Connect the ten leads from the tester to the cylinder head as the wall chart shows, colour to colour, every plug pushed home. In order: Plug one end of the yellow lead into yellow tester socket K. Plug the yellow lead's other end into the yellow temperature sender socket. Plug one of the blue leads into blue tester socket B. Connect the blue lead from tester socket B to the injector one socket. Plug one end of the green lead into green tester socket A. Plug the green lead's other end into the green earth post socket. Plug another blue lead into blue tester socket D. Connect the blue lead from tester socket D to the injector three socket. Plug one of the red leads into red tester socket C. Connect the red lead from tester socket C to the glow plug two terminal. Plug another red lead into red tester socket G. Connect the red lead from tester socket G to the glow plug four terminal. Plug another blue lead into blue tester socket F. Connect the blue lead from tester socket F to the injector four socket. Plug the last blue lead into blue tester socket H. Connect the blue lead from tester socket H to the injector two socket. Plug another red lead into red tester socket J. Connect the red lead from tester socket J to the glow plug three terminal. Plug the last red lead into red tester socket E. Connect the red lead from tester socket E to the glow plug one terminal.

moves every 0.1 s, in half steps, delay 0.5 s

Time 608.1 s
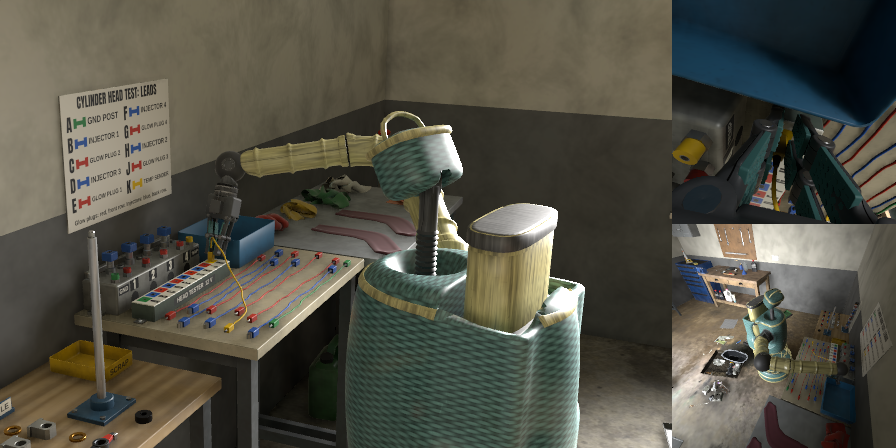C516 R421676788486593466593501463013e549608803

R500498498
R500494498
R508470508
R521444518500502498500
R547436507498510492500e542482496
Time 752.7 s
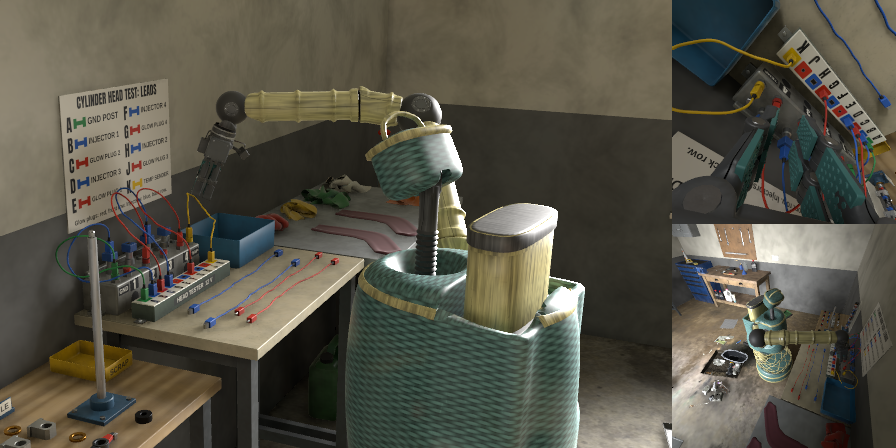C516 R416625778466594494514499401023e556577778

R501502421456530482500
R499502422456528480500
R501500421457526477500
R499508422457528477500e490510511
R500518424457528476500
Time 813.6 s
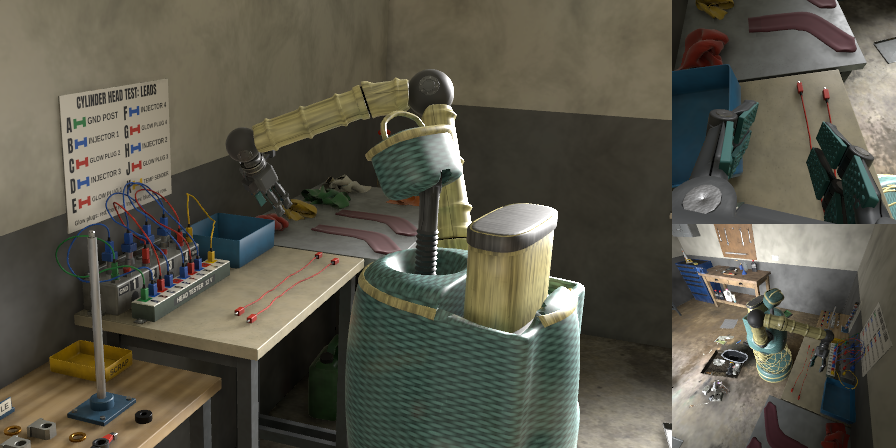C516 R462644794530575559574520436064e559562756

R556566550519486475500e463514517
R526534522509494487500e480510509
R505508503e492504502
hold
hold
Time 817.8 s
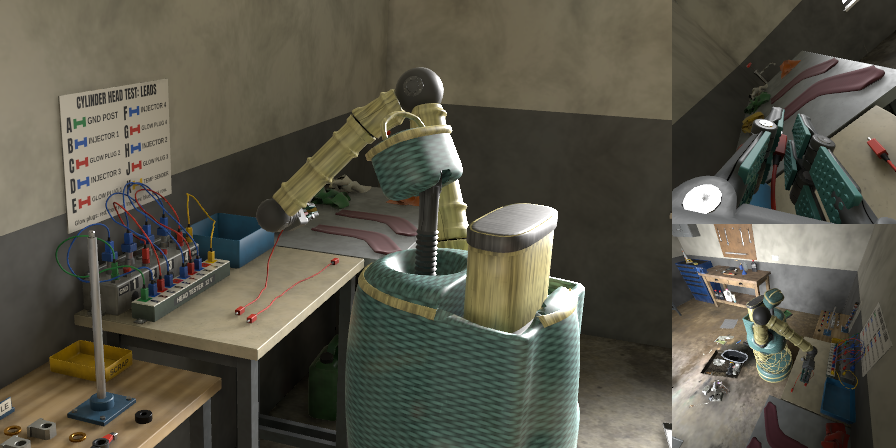C516 R481654806531522593535588468013e552560750

R463510435462486540500e565518548
R464510439457488535500e567538578
R465510441454490532500e561568617
R469510448451492528500e551590634
R472508451448494525500e540602630
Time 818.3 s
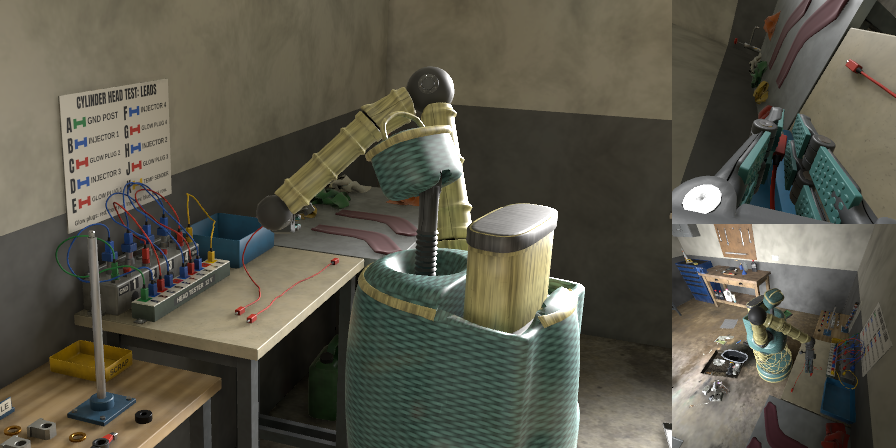C516 R471656789510538592498592461013e558560751

R472506451448498523500e531590603
R469508456448500521500e522570573
R464508461448502521500e517556553
R458510471447504519500e510558551
R451514485448506517500
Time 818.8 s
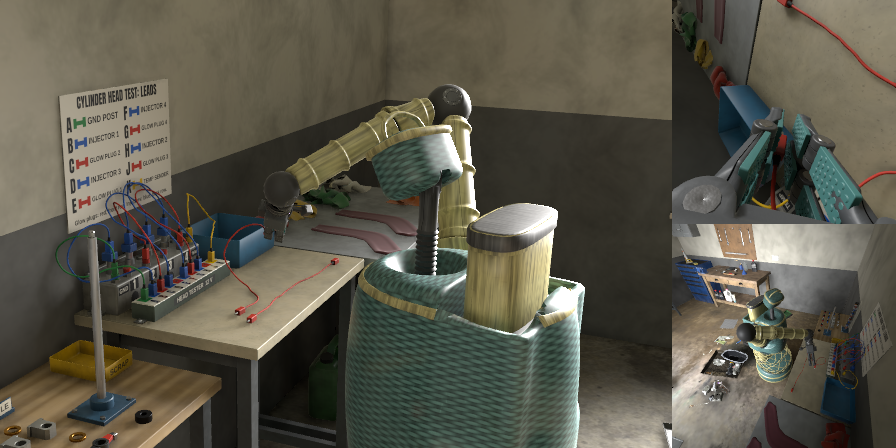C516 R462658772486571569478566428013e572573774

R435518504456506513500
R420520518467504508500
R404528530483502504500
R398532539495500503500
R412530536
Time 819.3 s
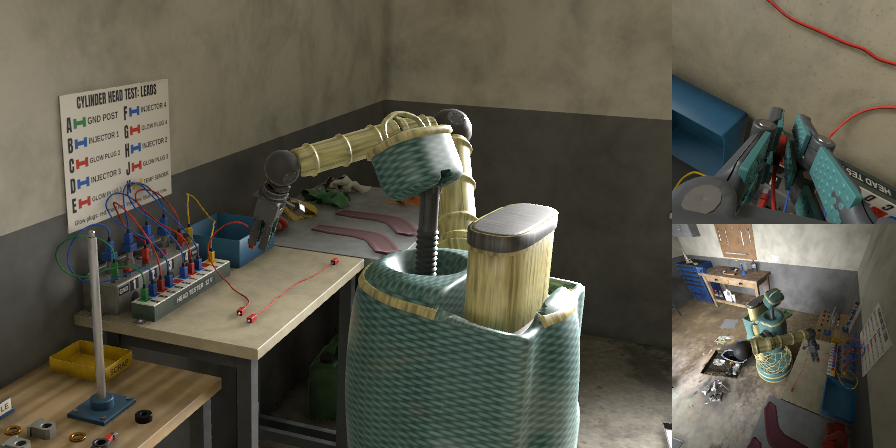C516 R451661762471592526466516407013e576594796

R440526525
R468516514
hold
hold
hold
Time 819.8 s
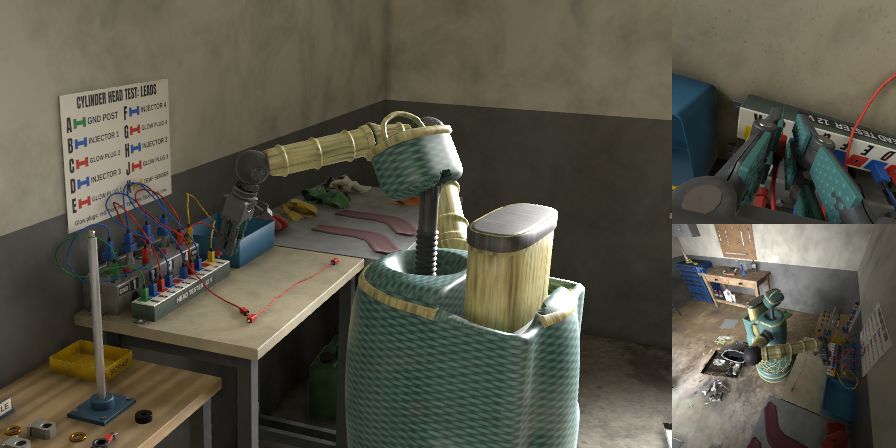C516 R429667768469594512463500407013e563597798

R496506501
R494512501
R492514502502500500500
R493512504
R495510503
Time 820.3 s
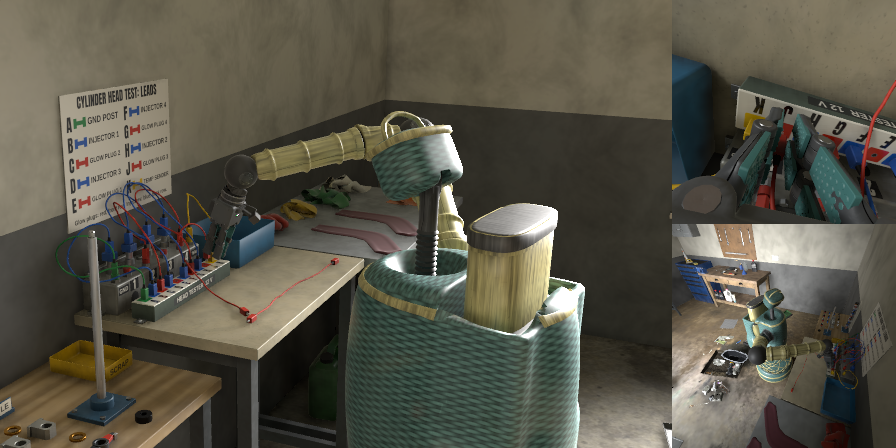C516 R423670771468594512464500407013e556598797

R500510500
R502514500
R502518500e498510507
R500520500
R500522500
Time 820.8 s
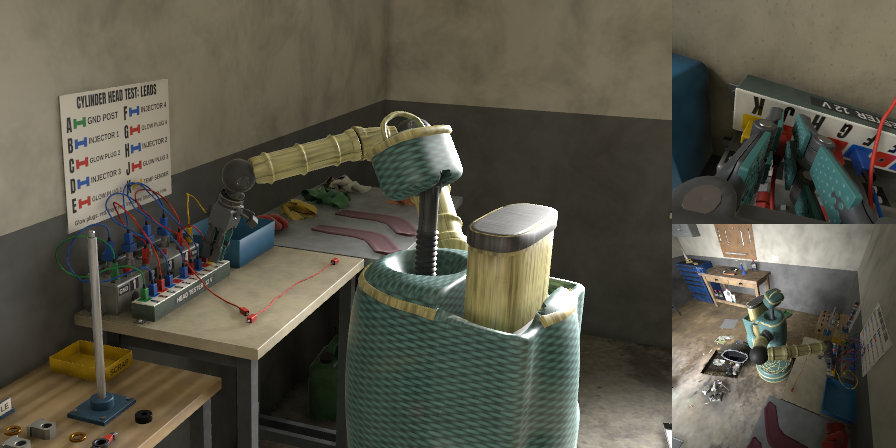C516 R422673771468594513464501407013e554598797

R498520500496500493500
R498512500496500491500
R498508500499500494500
R500504500500500500500
R502502500500500502500
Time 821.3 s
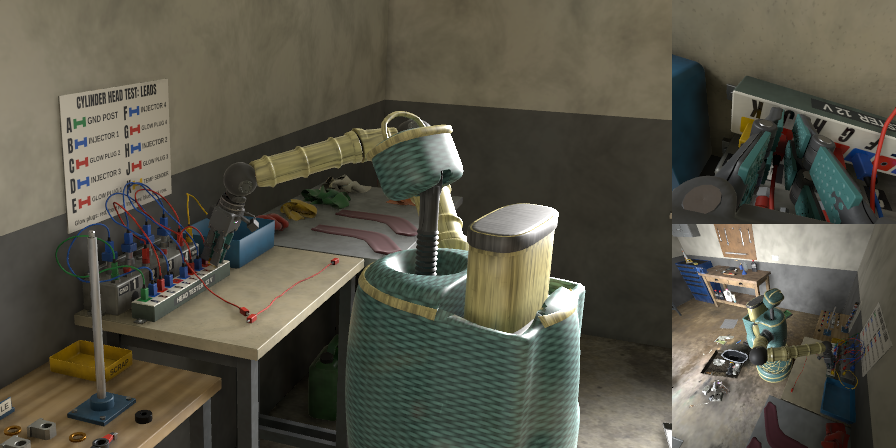C516 R422675771467593514464501407013e554599798

hold
hold
R500502500500500498510
hold
hold
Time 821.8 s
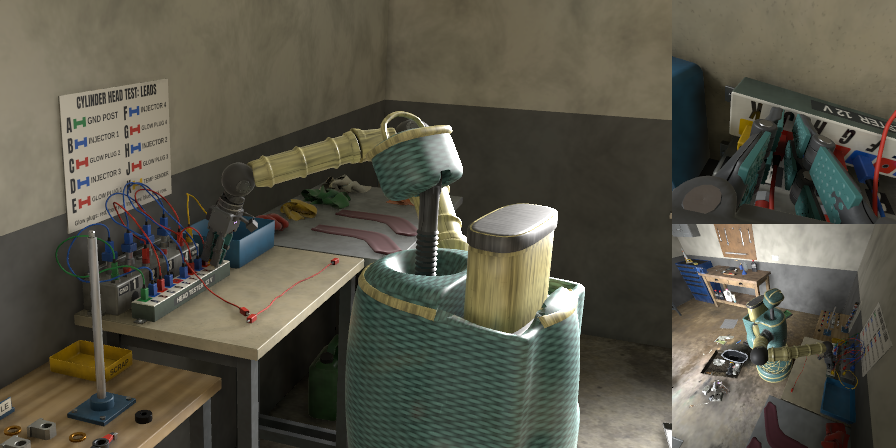C516 R422675771468594513464500407013e553599798

hold
R503494497
R515474494
R530450487e533488498
R552442477495506495500e545486497
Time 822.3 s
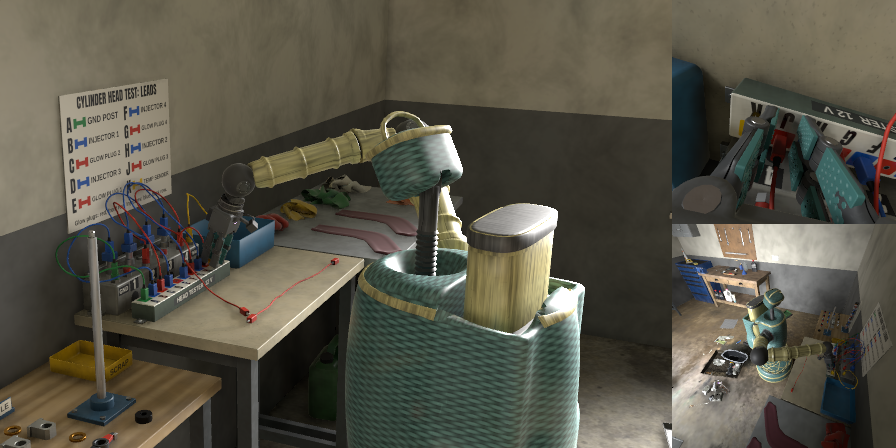C516 R422676771468594513464501407023e553599798

R571452470489514488500e548484494
R576462467481522480500e539488492
R571470470473528476500e526492496
R565476472471530472500e518498500
R567476471468530471500e521502503
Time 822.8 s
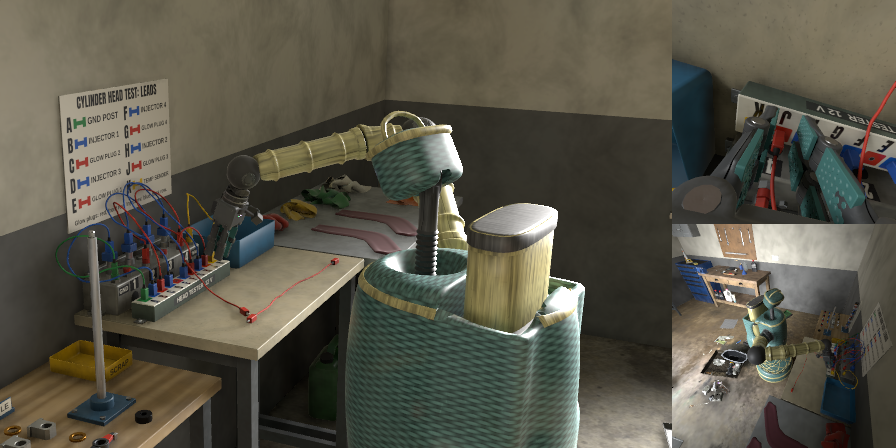C516 R428667769469594512462500408023e560597797

R565476463466528471500e520506505
R559476455464526472540e516508506
R537480440462524472540e495504503
R513484429462522470539e471502501
R491488422460518471500e449506502
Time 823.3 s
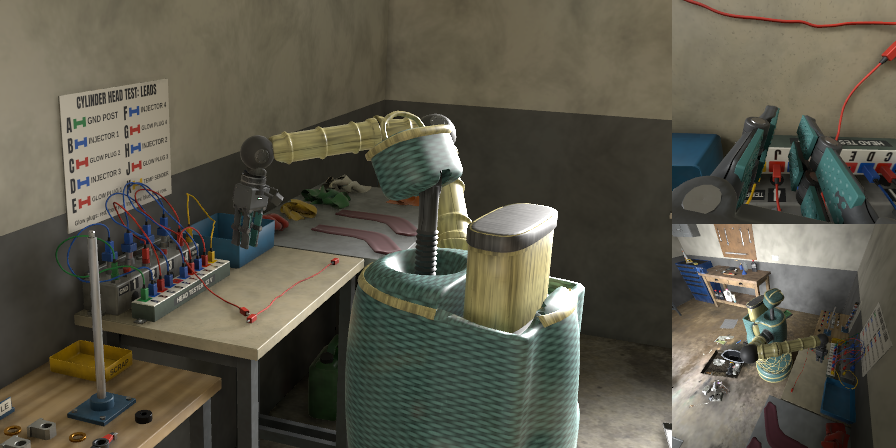C516 R446659762488599497442491419023e567595797

R477494423458514471500e435512504
R471498425457512469500e429516505
R471502425459510469500e425524506
R473514430459508469500
R476532436459504467500
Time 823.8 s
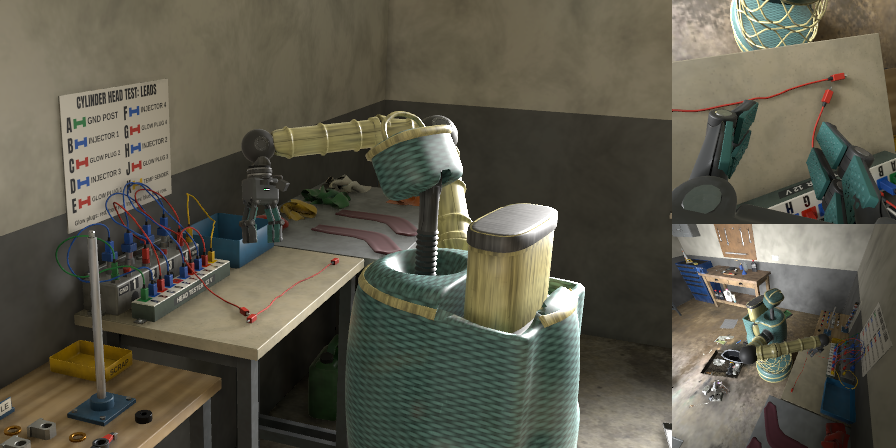C516 R456654747509593465422485439064e569596797

R479550449458502465500
R485562463460502464500
R489572474463502468500e439578529
R492574477471502472500e447578525
R495548487484500483500
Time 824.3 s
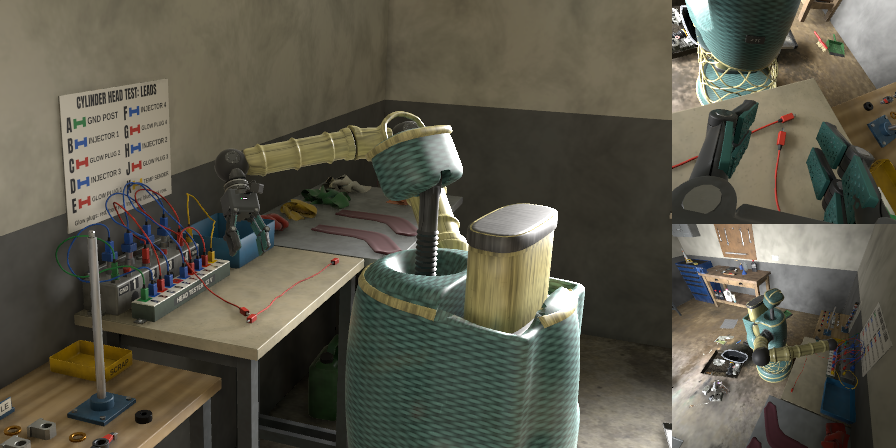C516 R450655727528569434413489452064e551601798

hold
R501498498
hold
hold
hold
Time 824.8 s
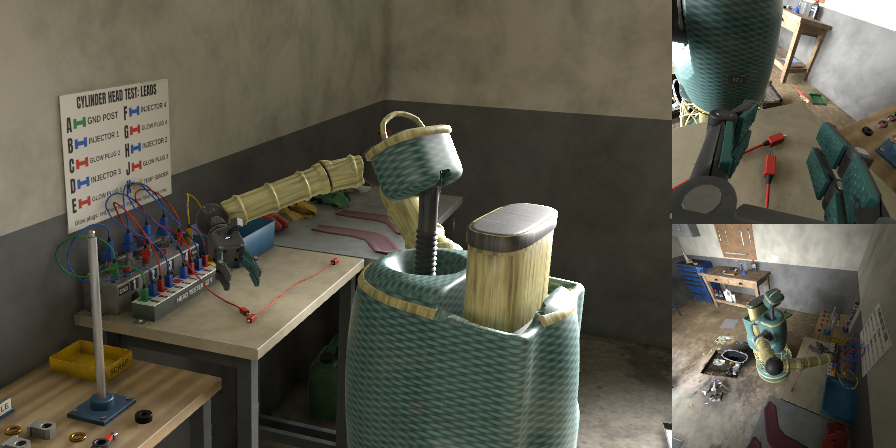C516 R447672719543536417411500454064e533618804

R504512491500502500464
R508528484
R507540486
R502544493500502500500
R501540498
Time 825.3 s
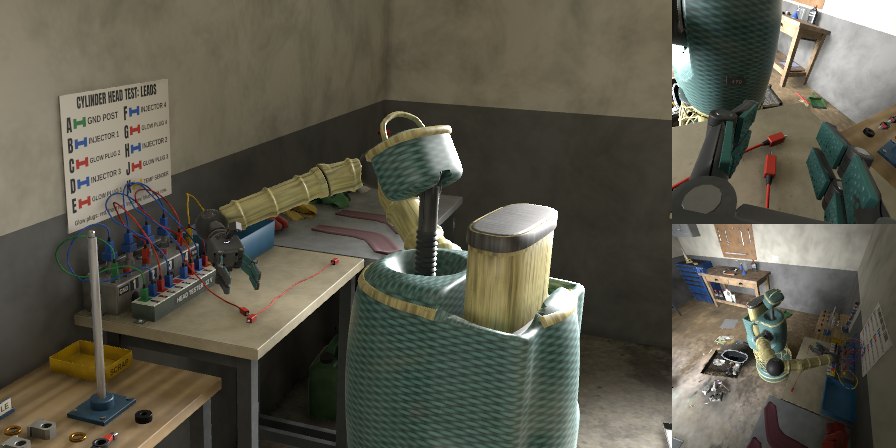C516 R447673718543535417411500454064e531620804

R502528500
R500514498500500500500
R500506498
hold
R500500500500500500472
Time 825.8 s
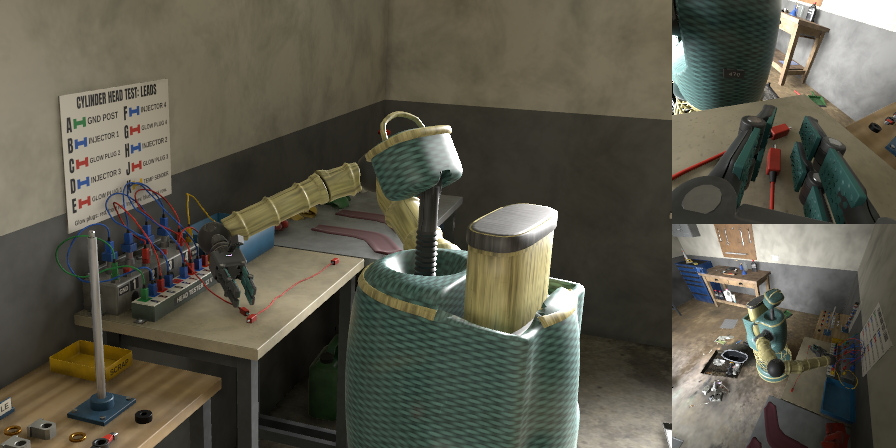C516 R448682716542534416410500455028e530622805

hold
hold
R500500498
hold
hold
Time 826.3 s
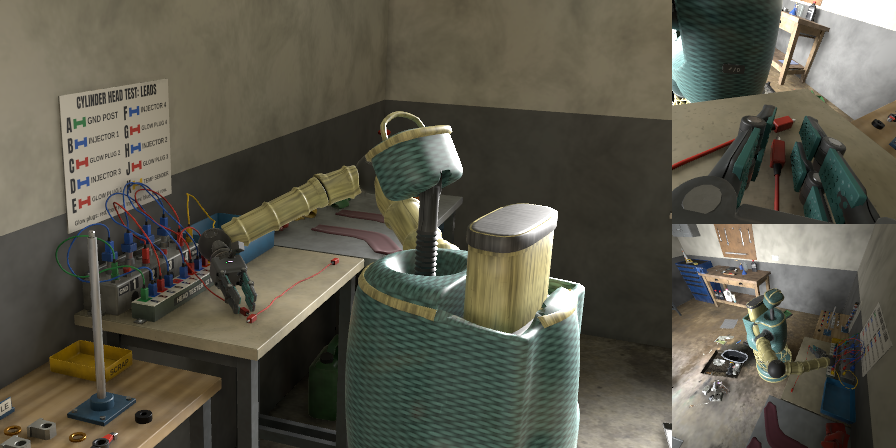C516 R448685716542534416410500455024e529624805

hold
R504470501502500500500e515488501
R508438500508502500500e531472499
R512414499523508503500e549444490
R514404499537514501500e561412473
R509392502544518502500e565388453
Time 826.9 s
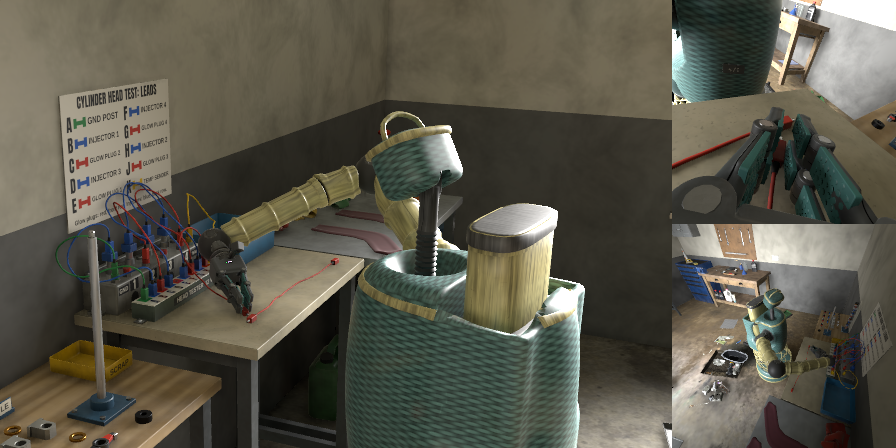C516 R448685715542534416410500455013e529624805

R500390508548520503500e559384438
R479396526550520502500e540392428
R462404540548520501500e516406424
R448410550549520500500e497426431
R441414554550518502500e484434426
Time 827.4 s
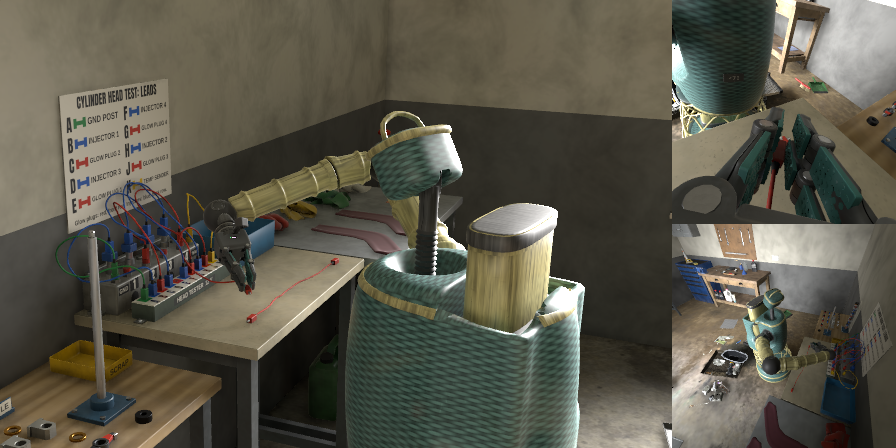C516 R450668716537547420408506462013e539612803

R438418556550518502500e475432415
R437418554550520502500e467434409
R435422555552520502500e459442407
R430428558552520502500
R419448563550518502500
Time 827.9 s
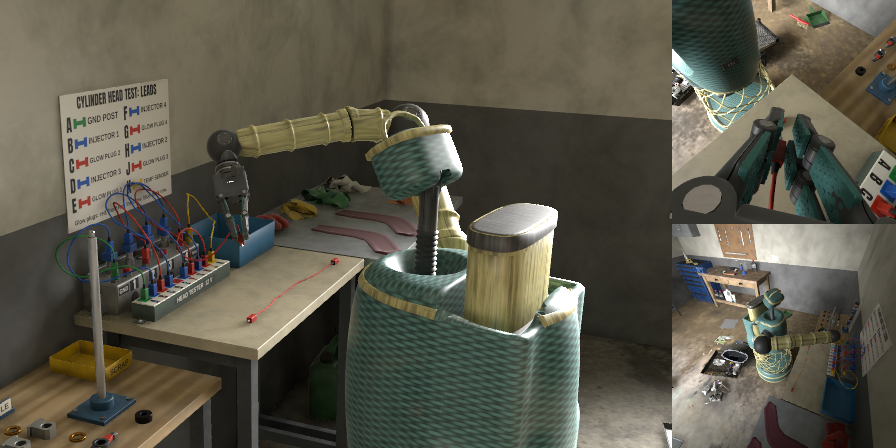C516 R444640724522579443402516486013e548586785

R409468565552518502500e419480413
R410506563552520502500e417494423
R417542557550520502500e423500428
R441580537544516502500e443502442
R465608517535512502500e463500460
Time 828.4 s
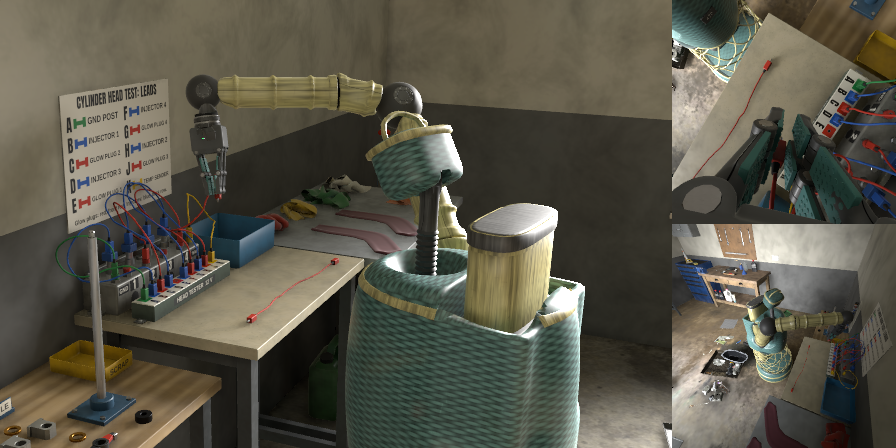C516 R427618740513597481402515512013e539570761

R479622505523506503500e471508482
R479626499e467518502
R460614495e449528494
R438594492e430536484
R436566489
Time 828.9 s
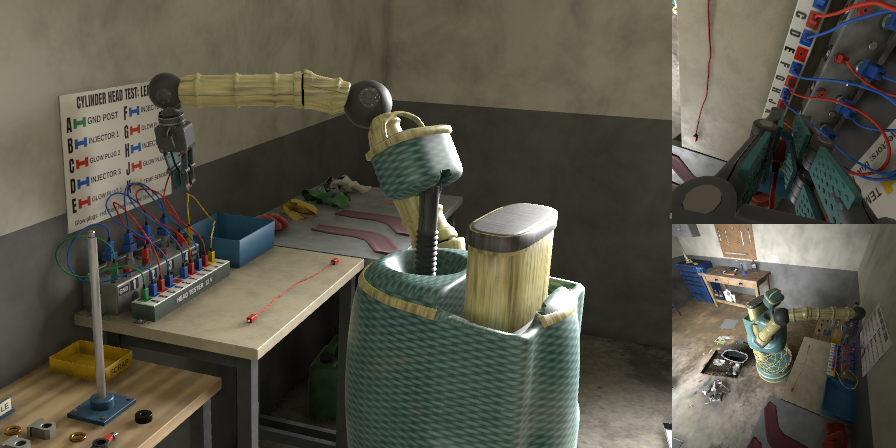C516 R405625755512596525406503535013e518568740

R447542492500500500500
R470522495
R487508497
R497500497
hold
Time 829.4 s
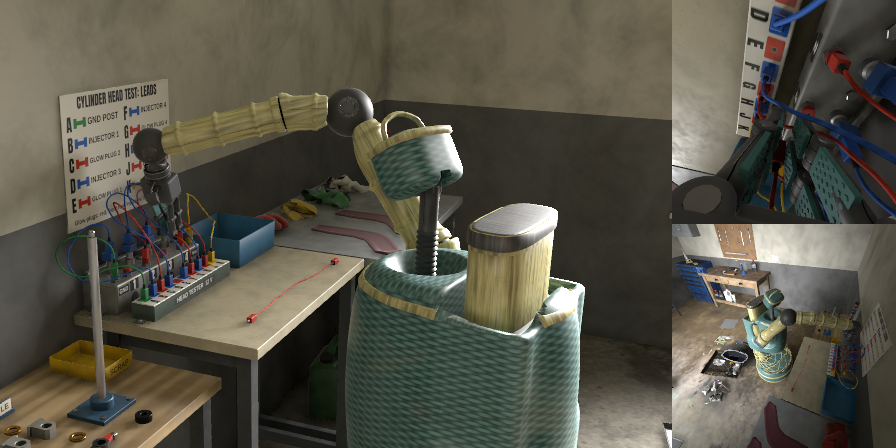C516 R396652754512594531407499536013e507574737

hold
hold
hold
R500500502
R501504504
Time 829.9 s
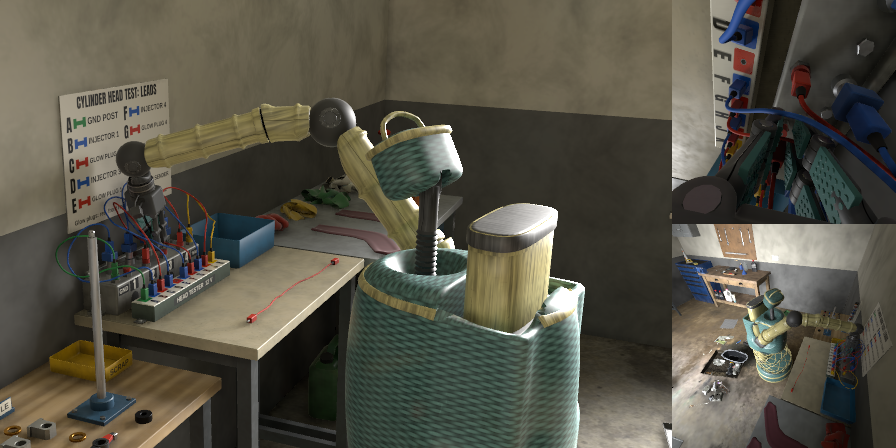C516 R388657753512594531407499537013e499578735

R501510506
R502514508
R504512509
R504510509
R501508504
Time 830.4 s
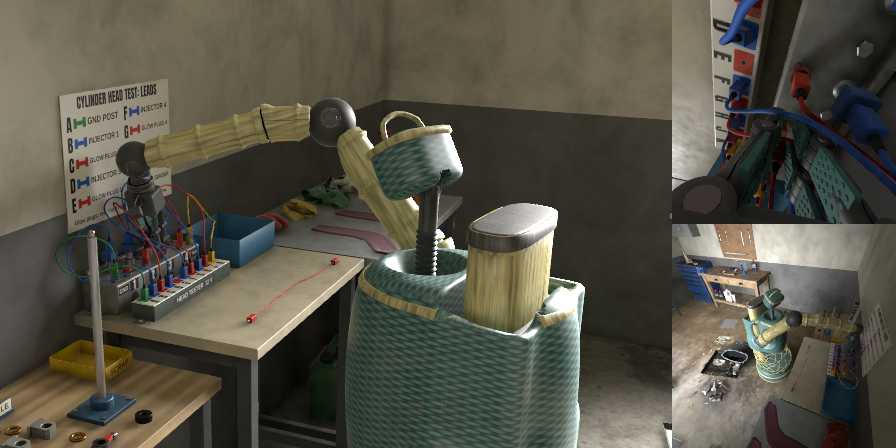C516 R388658753512594531407499536013e499578736

R500510498
R500516500
R500520500e496508509
R500522500e495508512
R499522502496500499500
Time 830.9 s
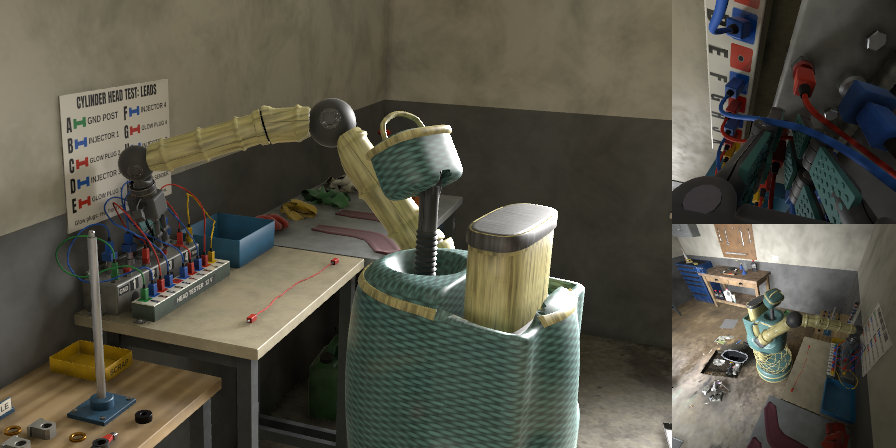C516 R389661755512594531407499536013e499579737

R500518502492500502500
R500510502
R498506500498500500500
R498502499501500498500
R500502500
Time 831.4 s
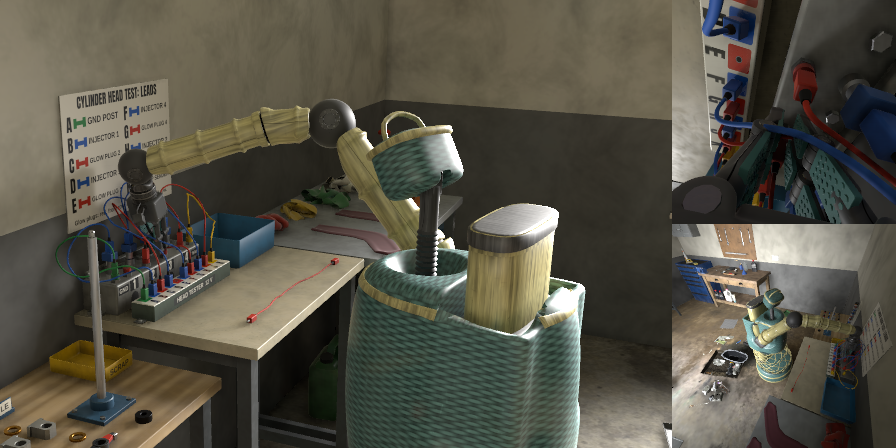C516 R389662755512594533407499536013e498579737

hold
R500502500
hold
R498502499500500500510
hold
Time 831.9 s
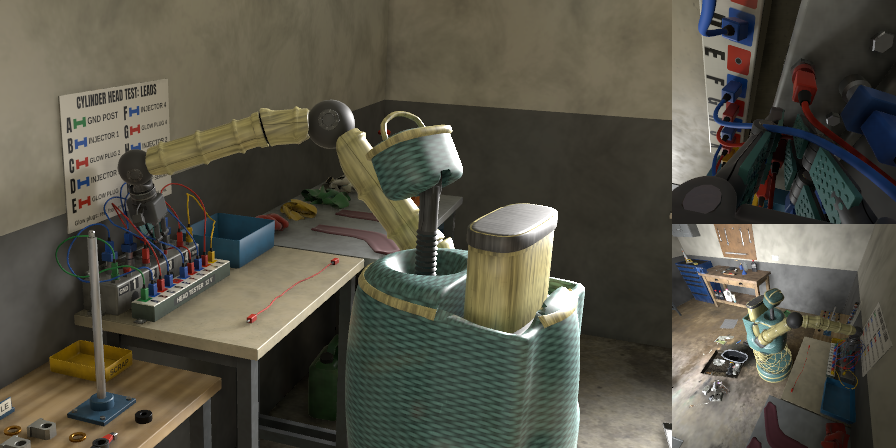C516 R389663755513594531407500537013e498580737

hold
hold
R503488497
R506462490
R522438488e529474493
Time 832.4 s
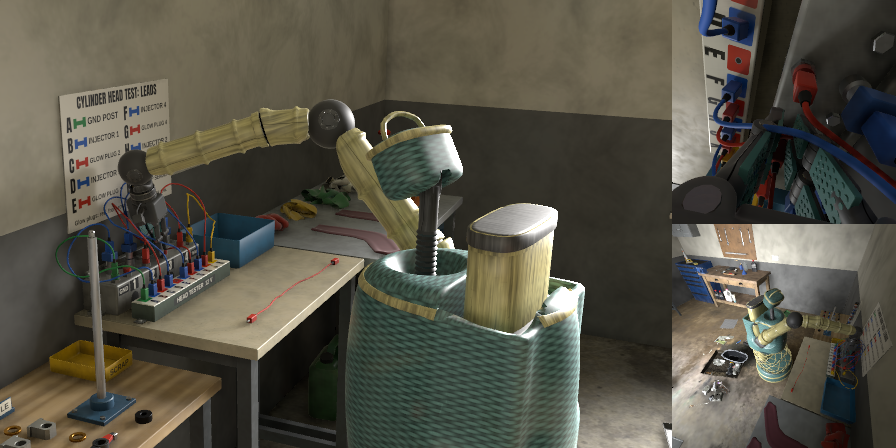C516 R388663755512594531407500537022e498580737

R557428498e563458505
R577422512e580452509
R563402513e568460502
R536386504e546470495
R516384500498500499500e527480491
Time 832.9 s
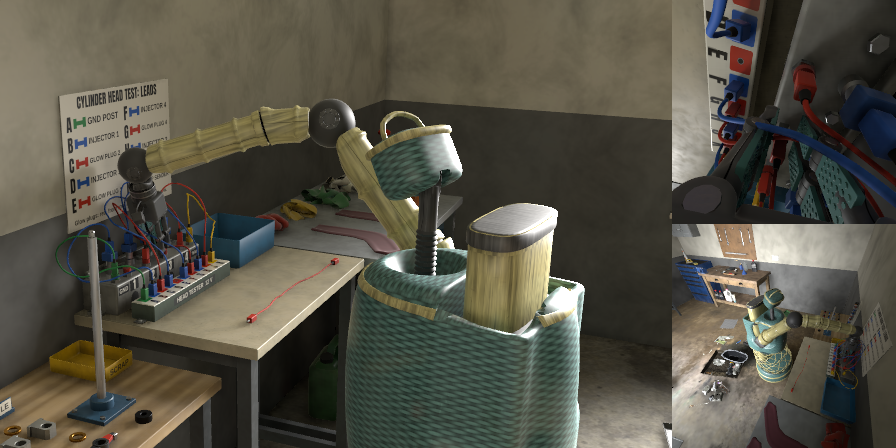C516 R389660754512594531407500536023e499578736

R522386497488502503500e534484504
R544402485472502511500e564486536
R570432473457500517500e599486566
R589474460451500518500e624492585
R592514449449500519540e630504594
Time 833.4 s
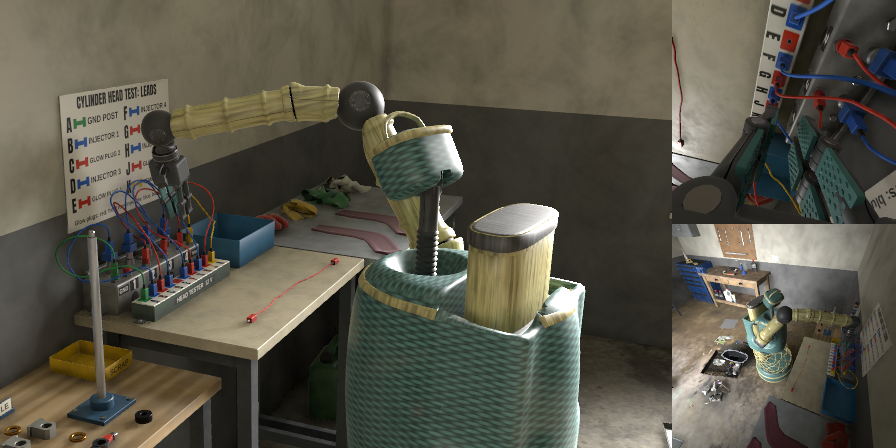C516 R403636755511594531407499536023e516568737

R580548441449500519540e619522599
R568568440447500519535e604540604
R555582439447500519500e588556606
R551590440447500519500e578570611
R550590443449500519500e568584611
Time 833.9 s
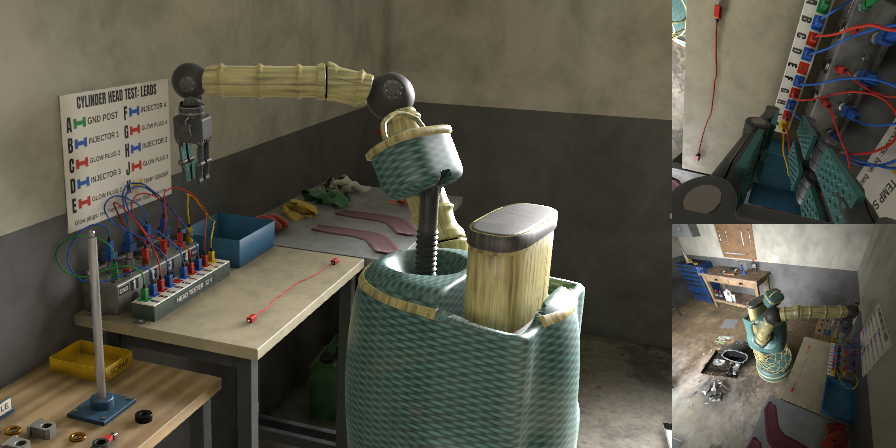C516 R420615749499600500407499537024e544564753

R549588441449500519500e562598612
R549588441447500519500
R548588443447500519500
R548588445449500519500
R546588445451500518500
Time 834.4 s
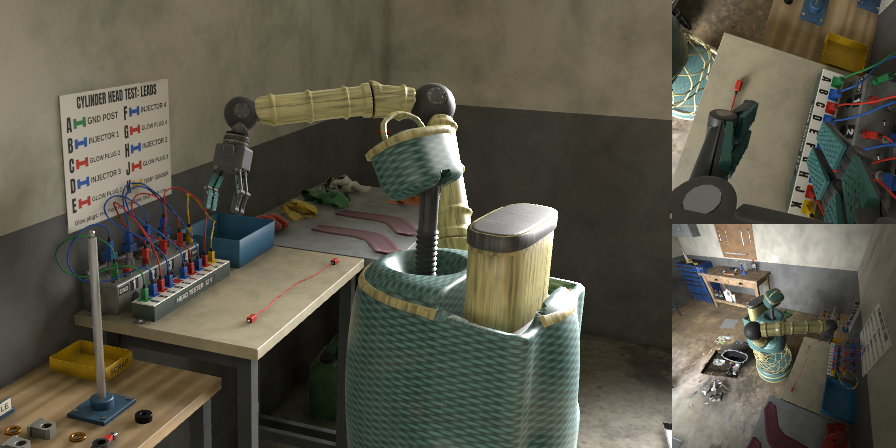C516 R437636733482588455407499536064e567579781

R545592448455502517500e522626573
R539584456464502513500e512592549
R522550474479500507500e504550524
R506518492
hold
